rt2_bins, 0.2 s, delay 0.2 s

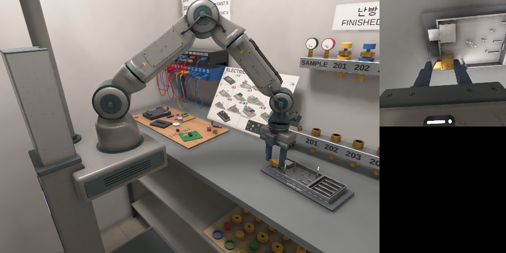R 462 -373 51, 0 0 -100, -10 -100 0, 43. Base. Camera -220 -750 511, 57 72 -40, 77 -64 -5

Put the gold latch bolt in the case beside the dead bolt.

0 128 128 124 128 128 128 166 128 128 128
